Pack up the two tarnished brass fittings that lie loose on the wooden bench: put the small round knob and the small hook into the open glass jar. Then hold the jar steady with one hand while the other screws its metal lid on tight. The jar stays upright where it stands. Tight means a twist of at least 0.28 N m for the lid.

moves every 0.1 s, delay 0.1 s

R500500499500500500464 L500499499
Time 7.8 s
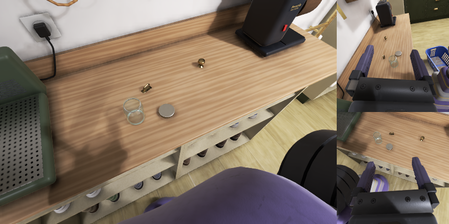C557 R550523285438550561566490575068e592553246 L438532281584507554549534420068e414567217

R498500507499502500500
R494500519497506500500
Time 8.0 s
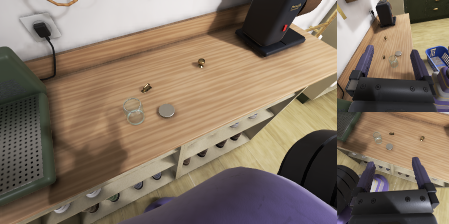C557 R550523285438550561566490574068e592553246 L438532281584507554549534420068e414567217

R489500531494509500500
R486501541492512500500
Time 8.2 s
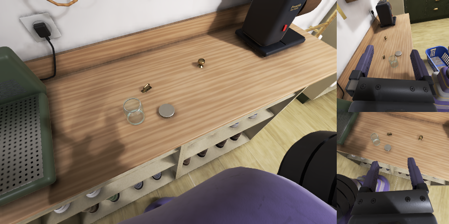C556 R547523293443553563571494570038e593548248 L438532281584507554549534420068e414567217

R483504546491515500500
R480508545491516499500e504468534
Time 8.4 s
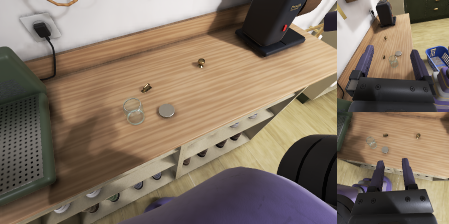C557 R544524301448557564577498564032e594544250 L438532281584507554549534420068e414567217

R478513541491515499500e498472541
R476517537492515500500e493477543 L501500498
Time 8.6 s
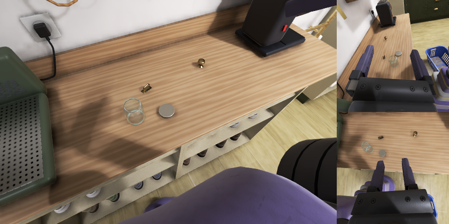C557 R538528313458564565585502553032e595534262 L438532281584507554549534420068e414567217

R475521532492516500500e487483547
R473525528491516500500
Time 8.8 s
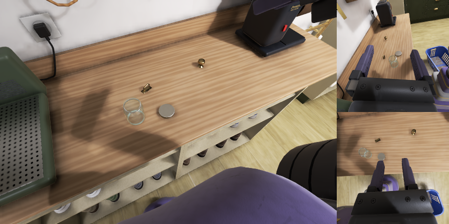C557 R533532321466568565591505542032e592530272 L439532280584507554549534420068e414567217

R471529524491516500500
R470534520491516500500
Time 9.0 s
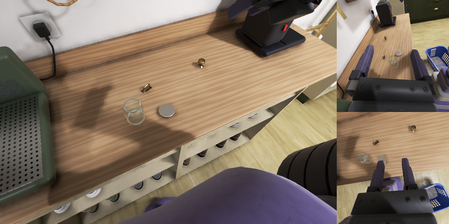C557 R528537325472572563594507534032e590529277 L439532280584507554549534420068e414567217

R469537516491515500500
R469538513492514500500
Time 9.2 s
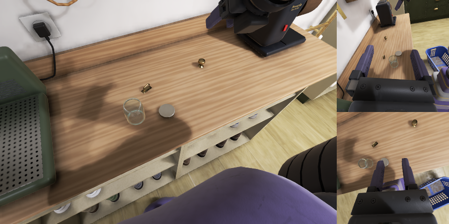C557 R521545330479577561597509522032e584529287 L439532280584507554549534420068e414567216

R469538511492514500500
R469539511491515500500
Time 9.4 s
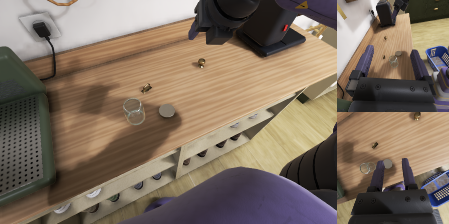C557 R514553333486580558599510511032e576531296 L439532280584507554549534420068e414567216

R469539511491515499500
R469538510492514499500e456513521
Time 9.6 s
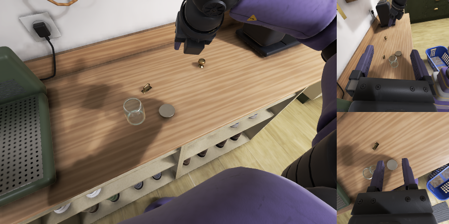C557 R507562335492585553600510499032e568534302 L439532280584507554549534420068e415567216

R468538510492514500500
R469538511492514500500
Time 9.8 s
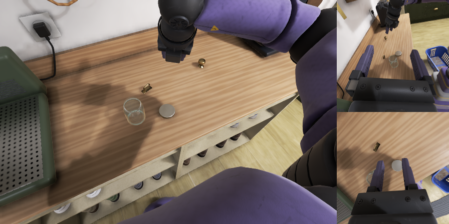C557 R500571338499588548599508488032e559537307 L439532280584507554549534420068e415567216

R469539511491514500500
R469538510491514500500
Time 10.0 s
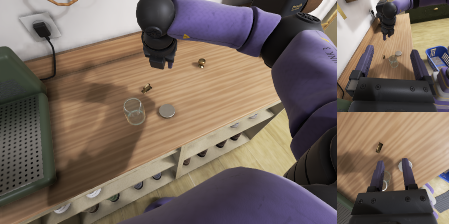C557 R492582341505592539596506474032e544542310 L439532280584507554549534420068e415567216

R469538510492513500500
R470539511493512501500
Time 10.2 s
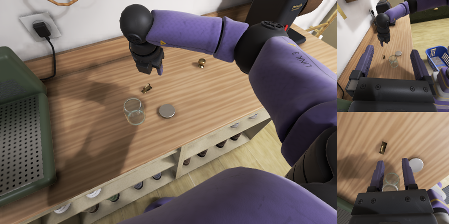C557 R486588343508594534594504466032e539544310 L439532280584507554549534420068e415567216

R476535508494512501500
R486529503494511500500
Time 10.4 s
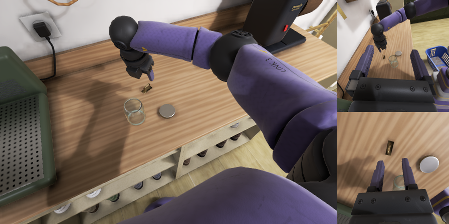C557 R480597346511595528590502457032e529547309 L439532280584507554549534420068e415567216

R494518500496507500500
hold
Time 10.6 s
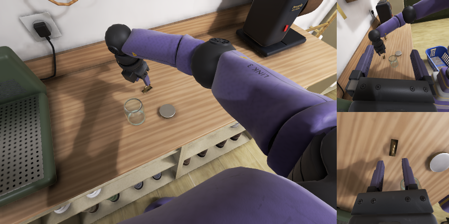C557 R477602346513596523587499451032e521549307 L439532280584507554549534420068e415567216

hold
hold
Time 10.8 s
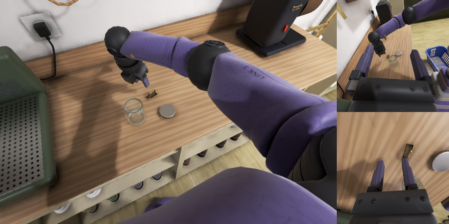C557 R477603346514597522586499450032e519550306 L439532280584507554549534420068e415567216

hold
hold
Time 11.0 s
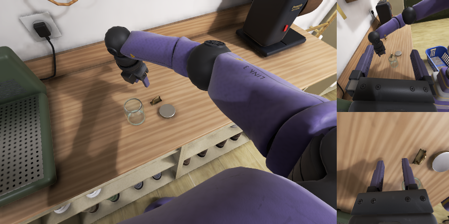C557 R477603347513597522586500450032e519550306 L439532280584507554549534420068e415567216

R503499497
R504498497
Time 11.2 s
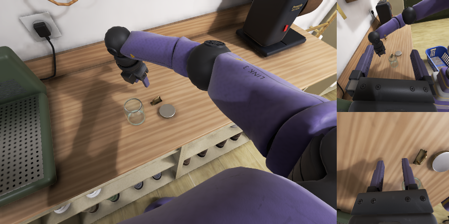C557 R477603346513597522586500450032e519550306 L439532280584507554549534420068e415567216

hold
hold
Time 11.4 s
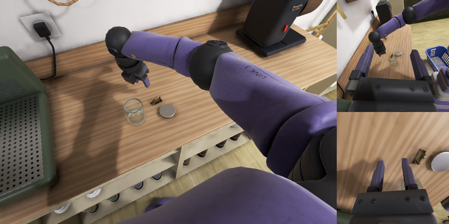C557 R477603346513597522586500450032e520550306 L439532280584507554549534420068e415567216

hold
R509496494500503500500
R518493488500506500500
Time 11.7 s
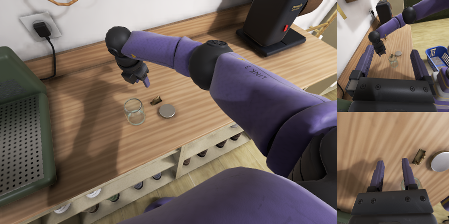C557 R477603346513597522586500450032e520550306 L439532280584507554549534420068e415567216

R528490482500508501500
R532490479500509500500
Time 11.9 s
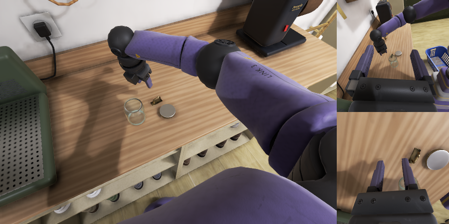C557 R481602344514597522584500446032e525550308 L439532280584507554549534420068e415567216

R526497483500510500500
R517504489499509500500
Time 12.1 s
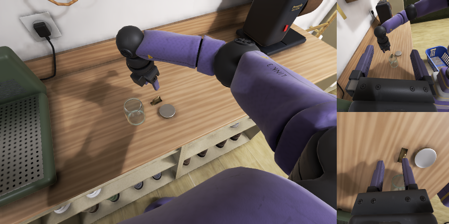C557 R487599339515596521580500441032e533551309 L439532280584507554549534420068e415567216

R509505494499506500500
hold
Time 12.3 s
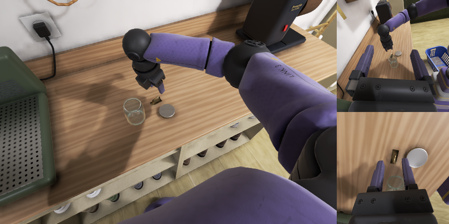C557 R491601337517597520575500434032e537552308 L439532280584507554549534420068e415567216

hold
hold
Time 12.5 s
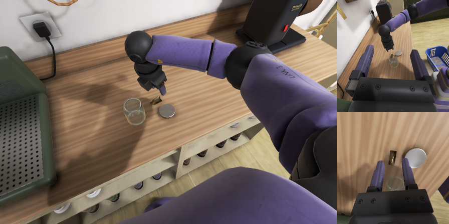C557 R492601337517597519575500433032e537552308 L439532280584507554549534420068e415567216

R501507500
R501515501
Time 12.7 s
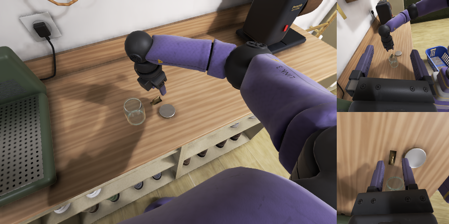C557 R492601337517597519575500433032e537552308 L439532280584507554549534420068e415567216

R502517501
R502516501
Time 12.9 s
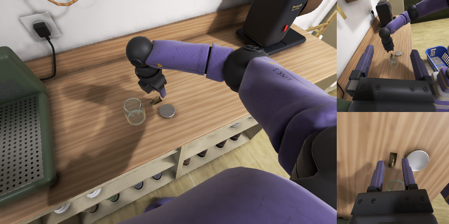C557 R492605337517597519575500433032e536553308 L439532280584507554549534420068e415567216

R502515501
R502512501
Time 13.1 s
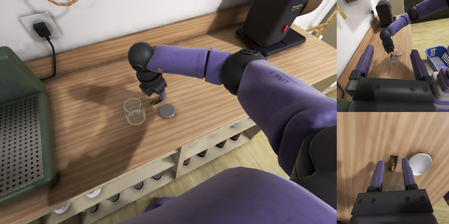C557 R492609338517597519575500433032e536555307 L439532280584507554549534420068e415567216

R502506500
hold
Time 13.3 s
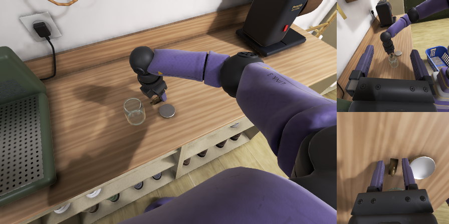C557 R492612338517597519575500433032e535556307 L439532280584507554549534420068e415567216

hold
R501500499500500500468
hold
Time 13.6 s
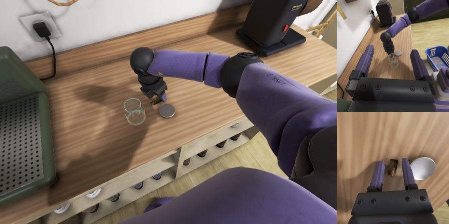C557 R492612338517597519575500433032e535556307 L439532280584507554549534420068e415567216

hold
hold
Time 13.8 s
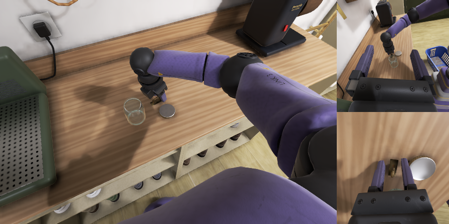C557 R492612338517597519575500433015e535556307 L439532280584507554549534420068e415567216

hold
hold
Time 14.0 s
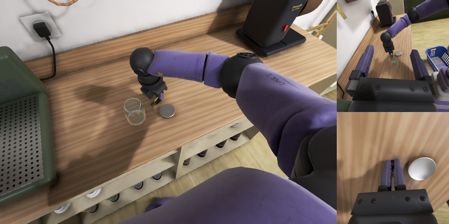C557 R492612338517597519575500433005e535556307 L439532280584507554549534420068e415567216

hold
hold
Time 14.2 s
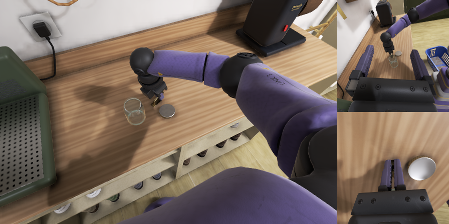C557 R492612338517597519575500433005e535556307 L439532280584507554549534420068e415567216

hold
hold
R501499499
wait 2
R500487501504499497500
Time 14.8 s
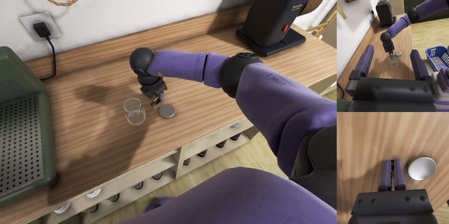C557 R492612338517597519575500433005e535556307 L439532280584507554549534420068e415567216

R499474503509497494500
R496465505512496492500
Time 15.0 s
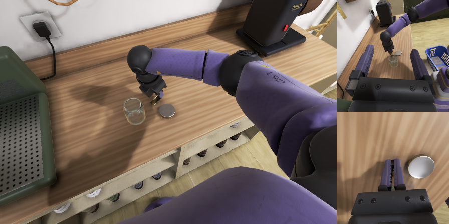C557 R492608339520595524575501434005e535555307 L439532280584507554549534420068e415567216

R493459508513496491500
R490458509514496490500
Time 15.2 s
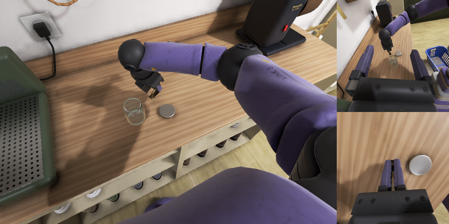C557 R490600340525591533578502437005e533552308 L439532280584507554549534420068e415567216

R488459508515496490500e478478503
R489464504515496490500e479474502
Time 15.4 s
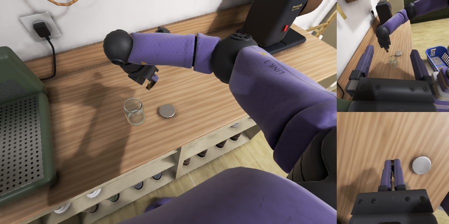C557 R487589343531582547580503441005e527546309 L439532280584507554549534420068e415567216

R489469499514496490500e478474500
R489476492514496490500e478480498
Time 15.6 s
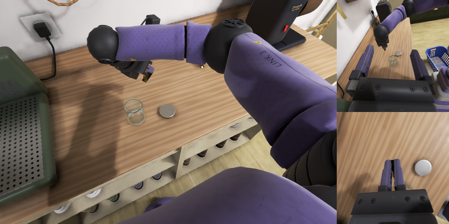C557 R485583343535576554582503443005e525543310 L439532280584507554549534420068e415567216

R489484486514495491500e479486496
R489492478514495491500e476491493
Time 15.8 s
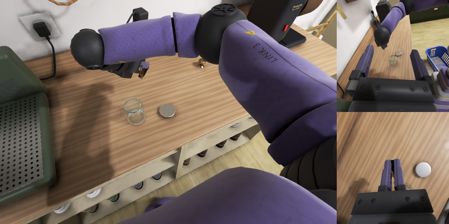C557 R482578341538567564584503446005e521537309 L439532280584507554549534420068e415567216

R490499471514496490500e470494489
R489505464513496490500e464494484
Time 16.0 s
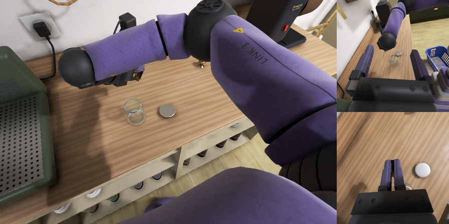C557 R479577336540556572586503450005e516535308 L439532280584507554549534420068e415567216

R489508462512497491500e459492478
R492509469512497492500e462495476
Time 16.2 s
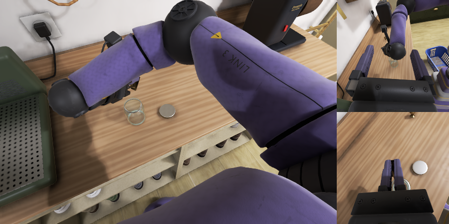C557 R477579328542545579588501453005e508534305 L439532280584507554549534420068e415567216

R495508478511497493500e469501477
R498505489506498496500e483502486 L502499500
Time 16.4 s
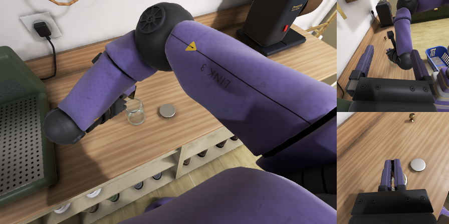C557 R475581322542534584589500455005e500532300 L439532280584507554549534420068e415567216

hold
R502500499
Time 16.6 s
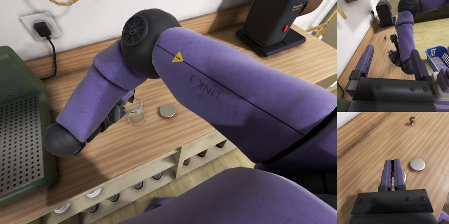C557 R474582320542530586590500456005e496533296 L439532280584507554549534420068e415567217

hold
R501500499
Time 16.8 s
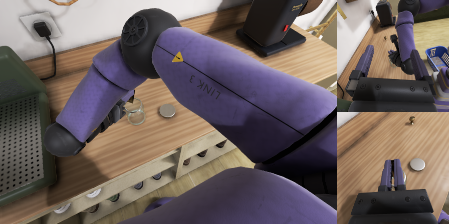C557 R474582320542531585590500456005e496533296 L439532280584507554549534420068e415567216

R501505499
R502510500
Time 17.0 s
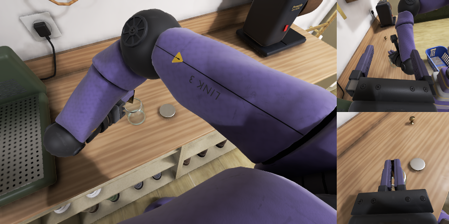C557 R474583320542531585590500456005e496533296 L439532280584507554549534420068e415567216

R502514500
R501517499
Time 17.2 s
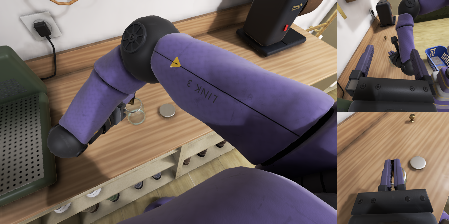C557 R474585320542531585590500456005e495534296 L439532280584507554549534420068e415567216

R501517499
R502515499500500500510
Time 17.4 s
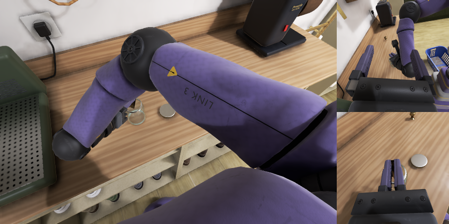C557 R474589320542531585590500456005e495537295 L439532280584507554549534420068e415567216

R502509499500500500507
hold
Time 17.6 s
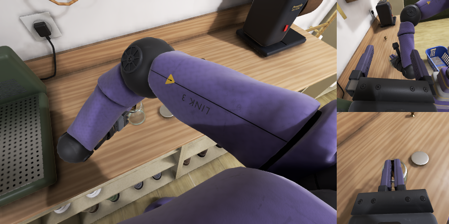C557 R474592320542531585590500456007e494541294 L439532280584507554549534420068e415567216

hold
hold
